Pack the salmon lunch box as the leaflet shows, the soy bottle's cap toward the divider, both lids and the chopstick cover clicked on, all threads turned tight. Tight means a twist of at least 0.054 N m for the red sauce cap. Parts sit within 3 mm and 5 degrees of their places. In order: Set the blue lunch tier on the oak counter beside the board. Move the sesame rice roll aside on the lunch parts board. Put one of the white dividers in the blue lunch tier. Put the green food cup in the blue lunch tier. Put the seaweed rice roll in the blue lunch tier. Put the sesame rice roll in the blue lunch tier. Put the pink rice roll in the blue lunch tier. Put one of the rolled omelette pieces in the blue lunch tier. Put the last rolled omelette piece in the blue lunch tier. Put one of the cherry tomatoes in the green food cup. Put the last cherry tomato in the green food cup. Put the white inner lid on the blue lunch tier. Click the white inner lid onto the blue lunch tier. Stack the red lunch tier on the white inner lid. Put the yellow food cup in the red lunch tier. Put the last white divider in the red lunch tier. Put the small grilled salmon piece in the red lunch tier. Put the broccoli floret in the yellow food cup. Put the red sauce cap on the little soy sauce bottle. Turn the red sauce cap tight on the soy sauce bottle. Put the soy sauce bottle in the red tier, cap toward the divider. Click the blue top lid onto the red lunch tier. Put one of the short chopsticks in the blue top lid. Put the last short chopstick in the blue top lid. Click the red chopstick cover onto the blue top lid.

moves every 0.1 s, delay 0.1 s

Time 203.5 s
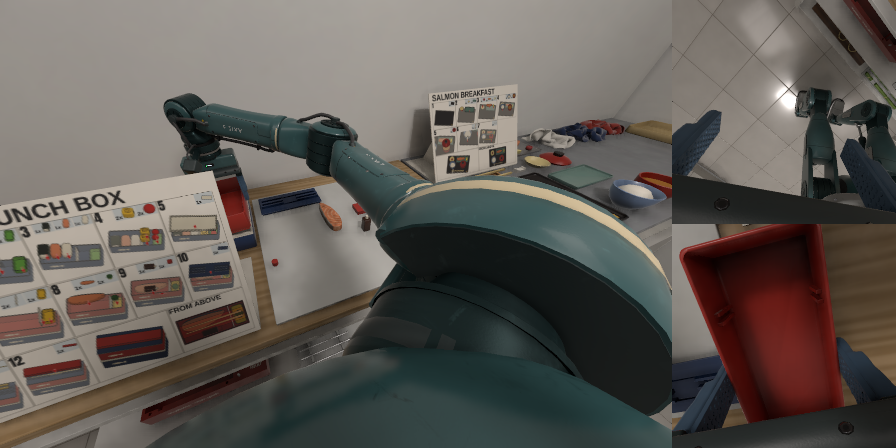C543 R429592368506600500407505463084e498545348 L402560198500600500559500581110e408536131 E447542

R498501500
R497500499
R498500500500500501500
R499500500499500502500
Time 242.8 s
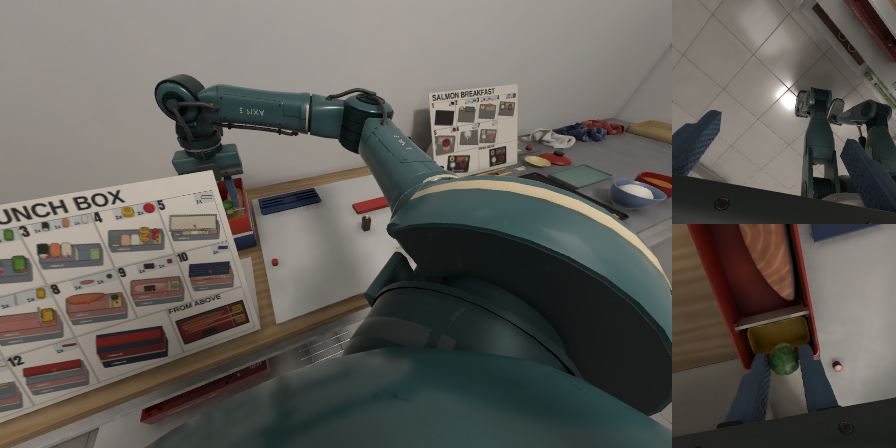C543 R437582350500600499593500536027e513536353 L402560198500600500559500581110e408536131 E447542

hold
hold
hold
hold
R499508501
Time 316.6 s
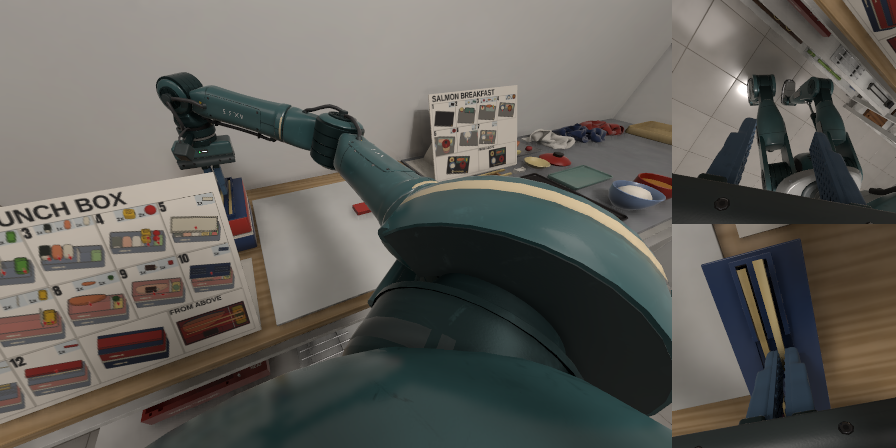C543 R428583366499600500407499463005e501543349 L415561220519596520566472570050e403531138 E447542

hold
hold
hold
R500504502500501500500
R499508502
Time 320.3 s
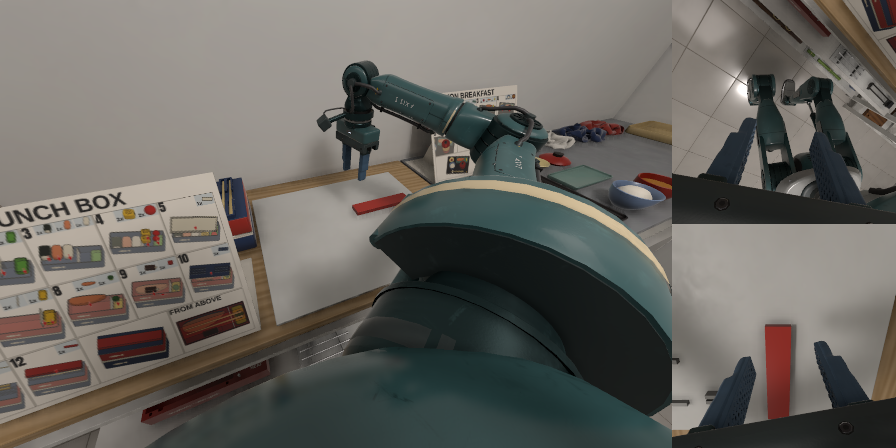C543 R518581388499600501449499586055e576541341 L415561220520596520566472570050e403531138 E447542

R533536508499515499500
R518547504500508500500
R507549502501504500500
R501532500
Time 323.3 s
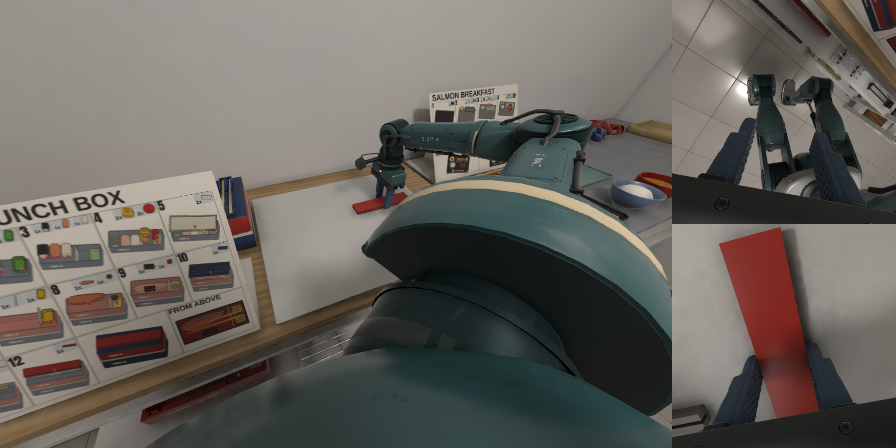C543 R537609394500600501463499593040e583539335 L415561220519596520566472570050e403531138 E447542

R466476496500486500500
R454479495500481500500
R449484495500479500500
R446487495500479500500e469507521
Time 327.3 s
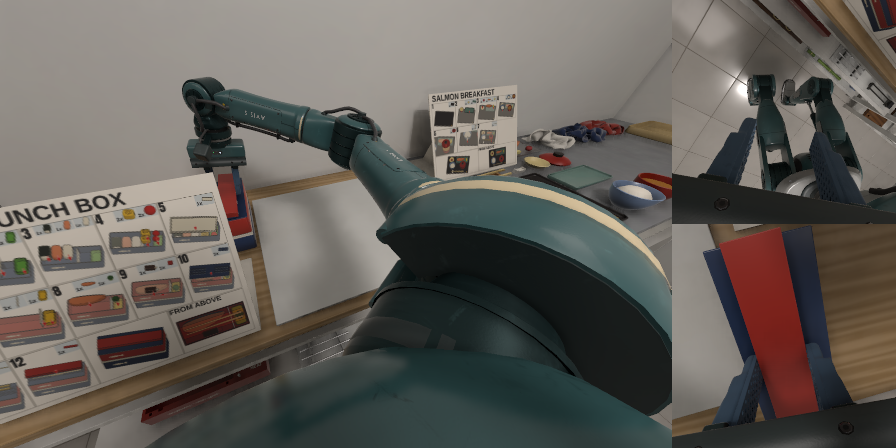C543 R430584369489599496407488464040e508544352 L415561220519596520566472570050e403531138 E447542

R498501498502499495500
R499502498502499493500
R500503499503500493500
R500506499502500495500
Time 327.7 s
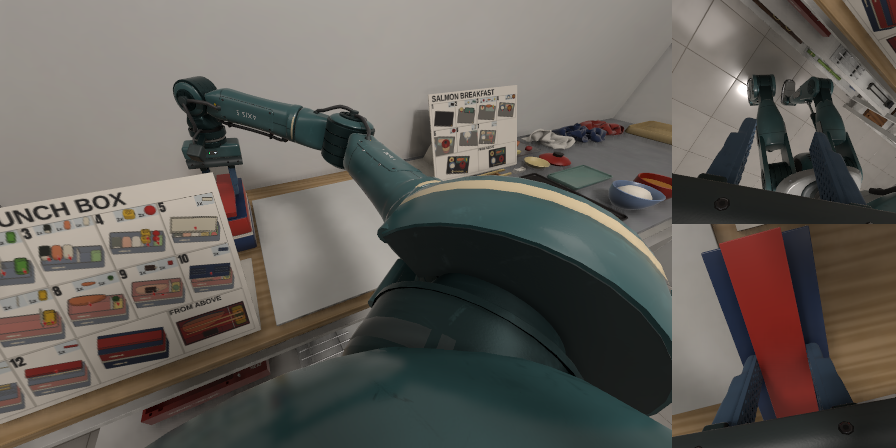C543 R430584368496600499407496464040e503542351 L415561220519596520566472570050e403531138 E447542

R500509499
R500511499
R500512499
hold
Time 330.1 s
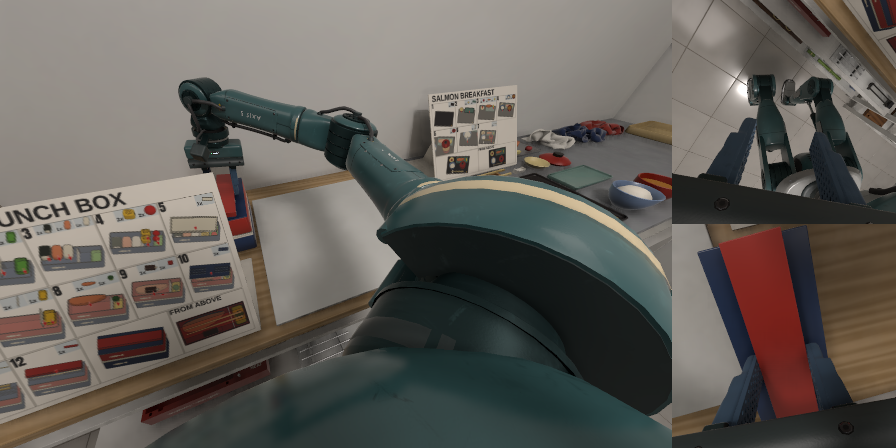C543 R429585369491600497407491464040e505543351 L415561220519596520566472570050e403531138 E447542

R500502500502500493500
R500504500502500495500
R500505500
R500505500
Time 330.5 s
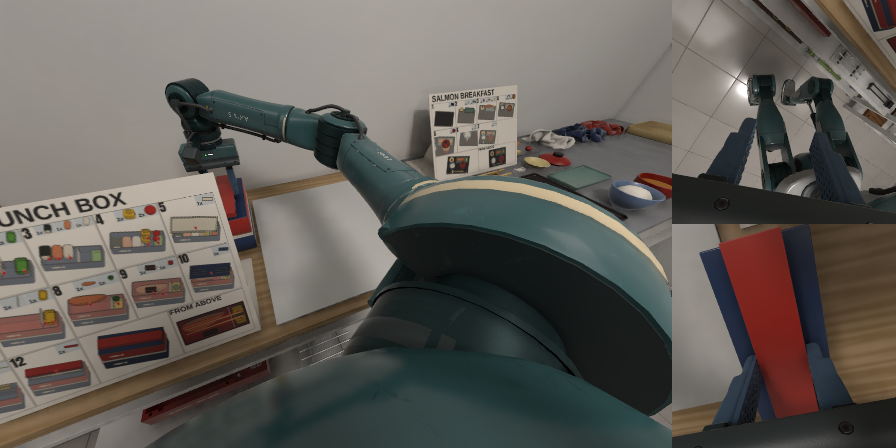C543 R429586369500600500407500463040e502543350 L415561220519596520566472570050e403531138 E447542

R500505500
hold
hold
R501506500
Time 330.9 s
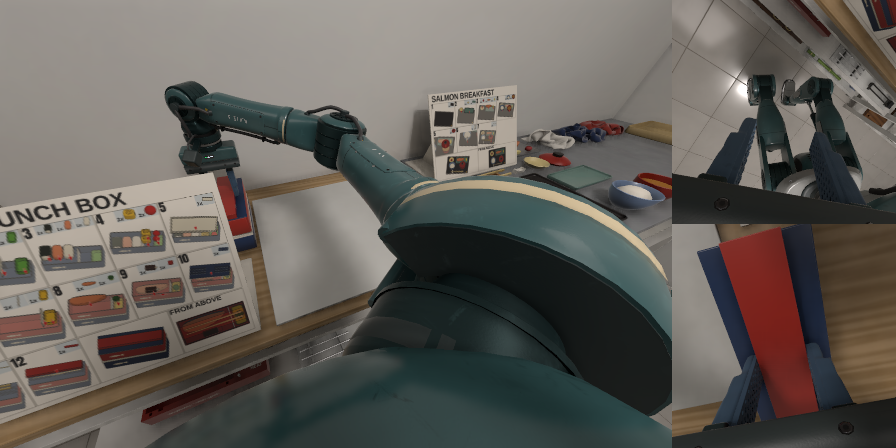C543 R429586369500600501407500463040e501543350 L415561220519596520566472570050e403531138 E447542

R501508500
R501509500
R501511500
hold
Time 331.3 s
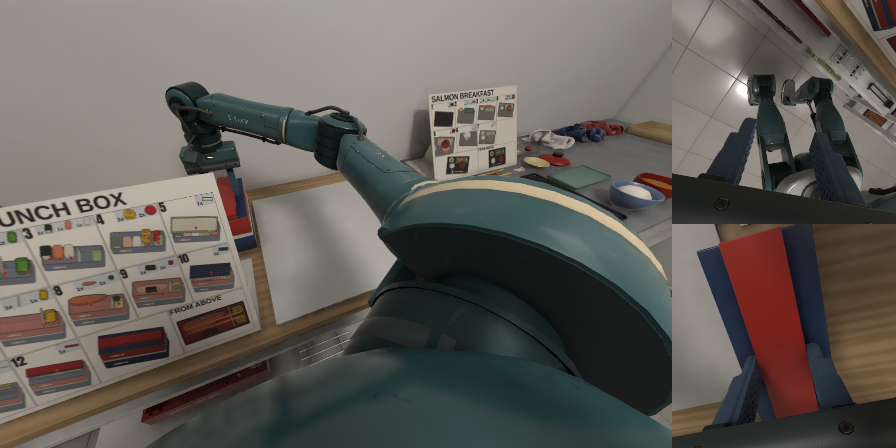C543 R429587369499600500407499463041e502543350 L415561220519596520566472570050e402531138 E447542

R501510500
R501506500
R501502500
R501499500
R501497500
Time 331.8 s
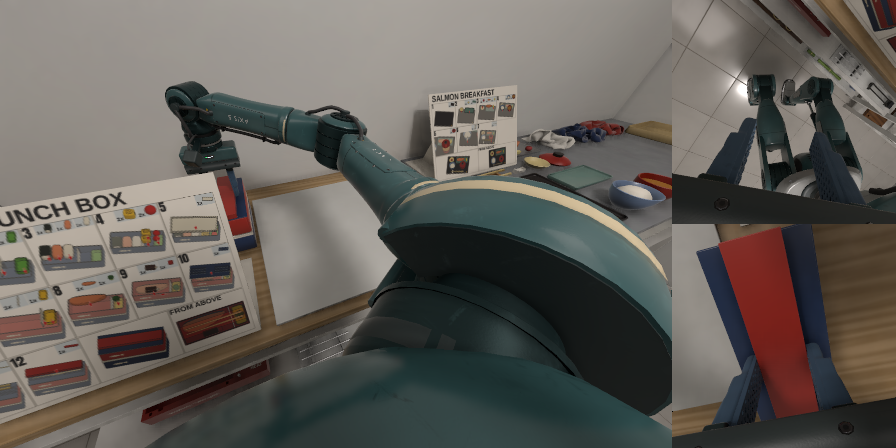C543 R429586369499600500407500463040e502543350 L415561220520596520566472570050e403531138 E447542

hold
hold
hold
R500500500
R500502500
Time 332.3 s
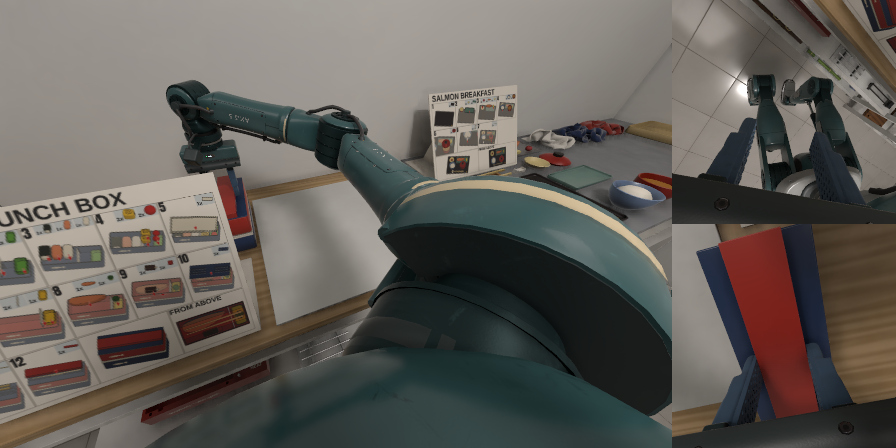C543 R430586369499600500407499463040e502543350 L415561220519596520566472570050e403531138 E447542

hold
R500502500
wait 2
R501501500
R501500500499500500514
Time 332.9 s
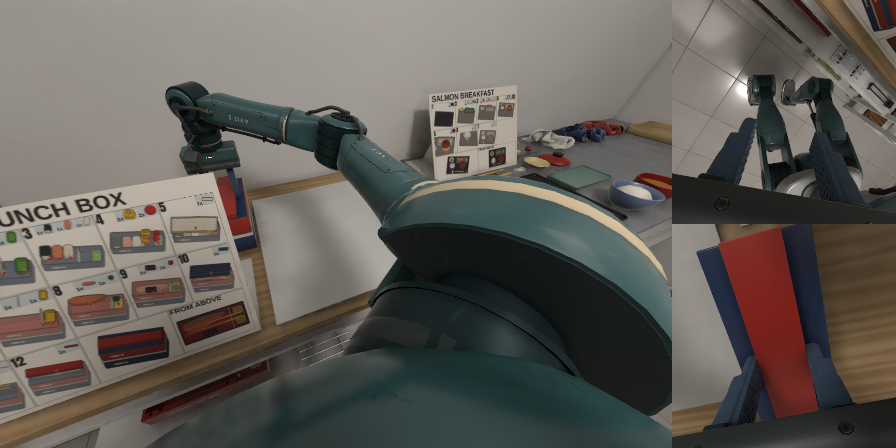C543 R430586369499600500407500463040e502543350 L415561220519596520566472570050e403531138 E447542

R500500500499500500512
hold
hold
R500499500
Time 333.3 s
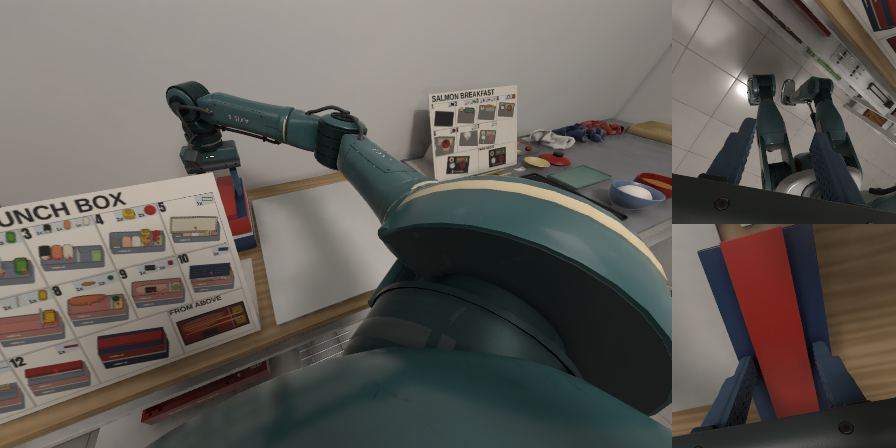C543 R430586369499600500407499463052e502543350 L415561220519596520566472570050e403531138 E447542

R500491500
R501481499
R505473495
R509469492
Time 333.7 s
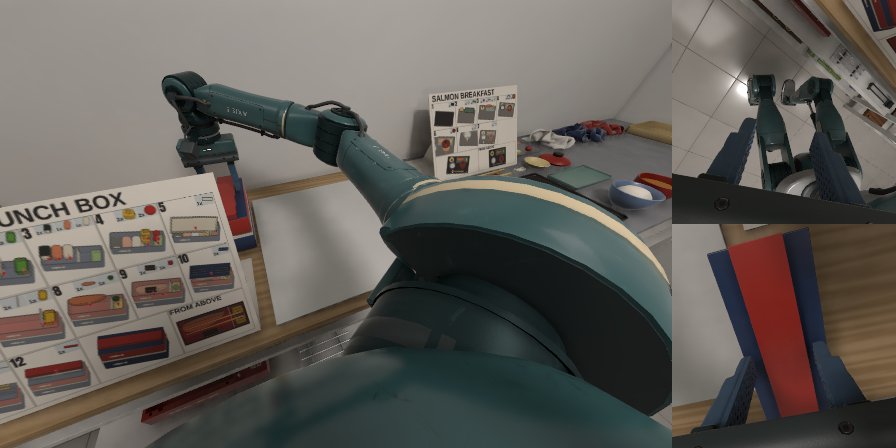C543 R430579368499600500407499464052e502540350 L415561220520596520566472570050e403531138 E447542

R514468488
R516470485500500500538e516484504
R516479486e518482504
R514488487e517486503
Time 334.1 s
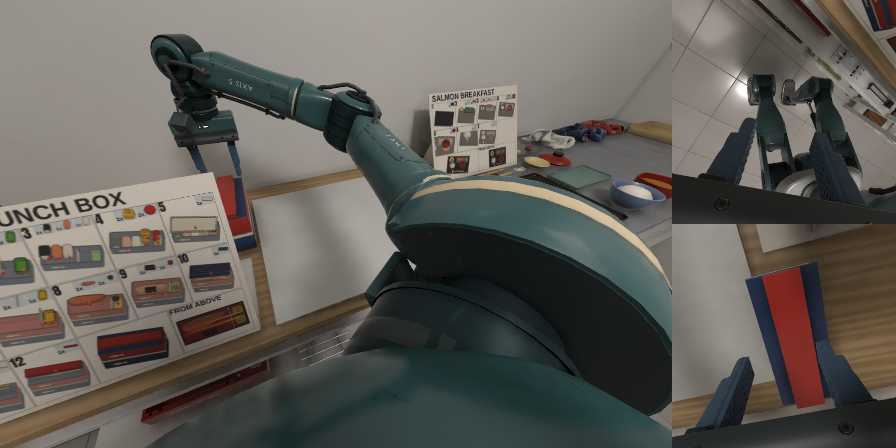C543 R437567362499600500407499464067e509533352 L415561220520596520566472570050e403531138 E447542

R509496492e510493502
hold
hold
hold
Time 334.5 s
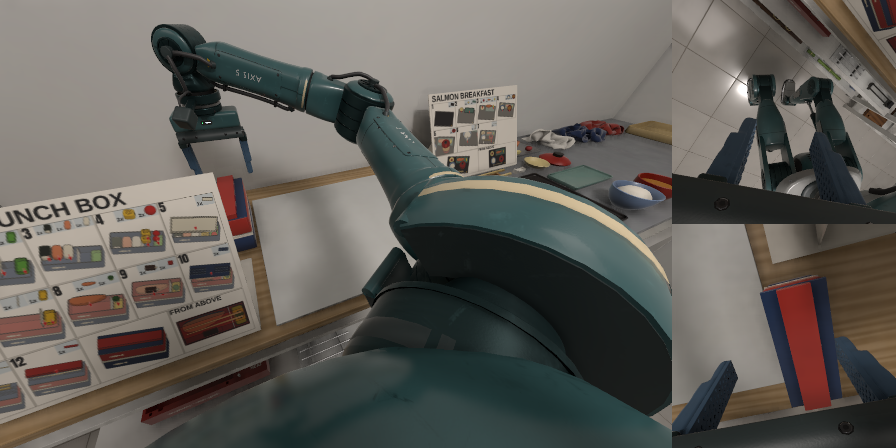C543 R439566360499600500407499464090e512532352 L415561220519596520566472570050e403531138 E447542

hold
hold
hold
hold
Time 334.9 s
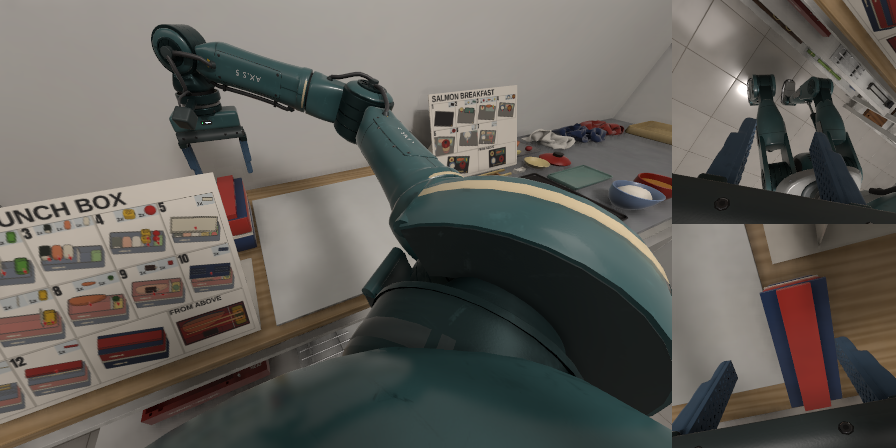C543 R439566360499600500407499464090e512532352 L415561220519596520566472570050e403531138 E447542

hold
hold
hold
hold
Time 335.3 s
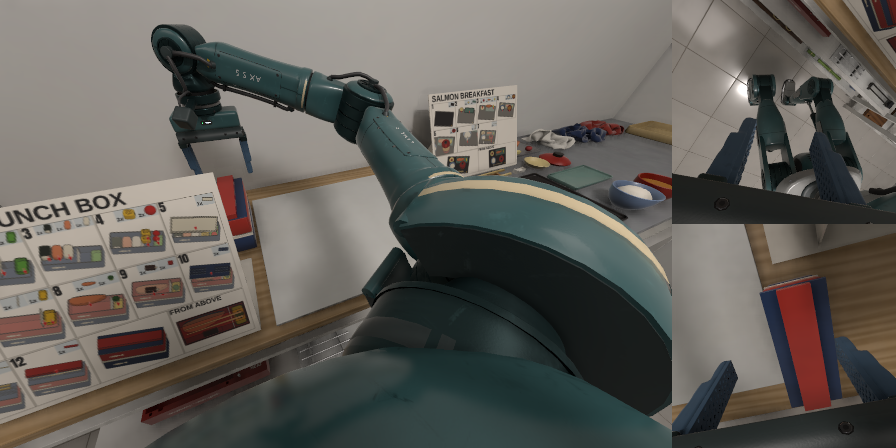C543 R439566360499600500407499464090e512532352 L415561220519596520566472570050e403531138 E447542

done
